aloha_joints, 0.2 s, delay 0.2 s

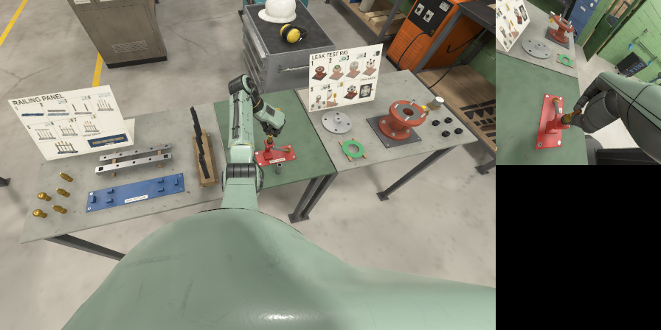R joints 13 40 62 -38 -107 94, 661 -263 1059, 1 0 -100, -45 -89 0, 0, tips 19 43 148, 22 68 149, 8 54 76, -13 52 68. Torso joints 826. Base. Camera 96 -16 1791, 50 -13 -86, -24 -97 0
[0.229, 0.699, 1.084, -0.660, -1.870, 1.636, 0.00, 0.019, 0.043, 0.148, 0.022, 0.068, 0.149, 0.008, 0.054, 0.076, -0.013, 0.052, 0.068, 0.826, 0.000, 0.000, 0.000]

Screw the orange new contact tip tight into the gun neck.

[0.241, 0.840, 0.819, -0.590, -1.959, 1.973, 0.00, 0.022, 0.057, 0.143, 0.025, 0.053, 0.144, 0.008, 0.054, 0.076, -0.013, 0.052, 0.068, 0.826, 0.000, 0.000, 0.001]
